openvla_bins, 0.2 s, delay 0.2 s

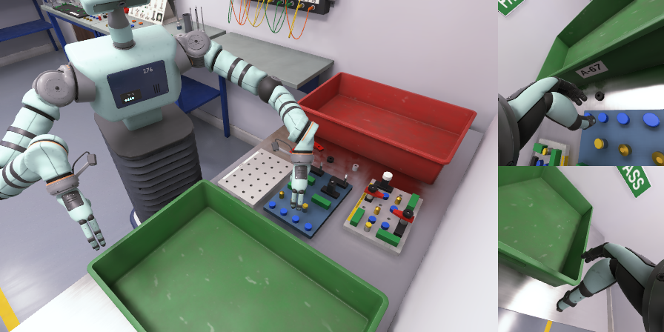R -372 153 727, 3 74 67, 57 54 -62, 81, tips 13 -10 103, 18 89 104, 3 90 105. L 137 100 889, 2 74 67, 5 -67 74, 31, tips 13 -18 104, 20 -61 105, 5 -62 105. Base. Camera 783, -3 -74 -67

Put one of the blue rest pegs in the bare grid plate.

128 128 128 128 128 128 255 128 128 128 128 128 128 128 128 128 129 133 132 128 128 128 107 128 128 128 128 128 128 128 128 128 128 128 128
